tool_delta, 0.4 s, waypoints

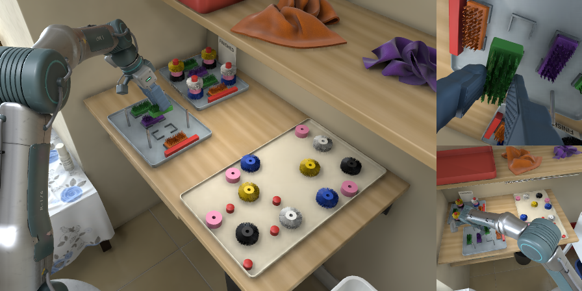R -187 702 894, 35 93 10, -63 16 76, 25. Base. Camera 816, -1 70 71, 100 1 0

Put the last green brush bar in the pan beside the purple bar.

R513506535500500500491 B500500500
